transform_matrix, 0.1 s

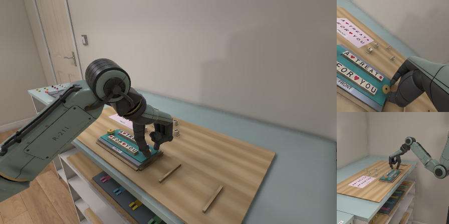R 464 318 912, 0 0 -100, 58 82 0, 11, tips 16 34 148, 21 75 150, 8 53 90, -13 49 80. Base. Camera 558 -116 1220, -9 91 -40, 100 10 -1
matrix: -0.818 0.575 0.002 0.464 0.575 0.818 -0.004 0.318 -0.003 -0.002 -1.000 0.912; gripper: 0.011; thumb: 0.016 0.034 0.148; index: 0.021 0.075 0.150; middle: 0.008 0.053 0.090; ring: -0.013 0.049 0.080
base: 0.000 0.000 0.000

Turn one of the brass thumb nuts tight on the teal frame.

matrix: -0.818 0.576 0.002 0.449 0.576 0.818 -0.001 0.326 -0.002 0.001 -1.000 0.911; gripper: 0.009; thumb: 0.020 0.036 0.148; index: 0.021 0.076 0.150
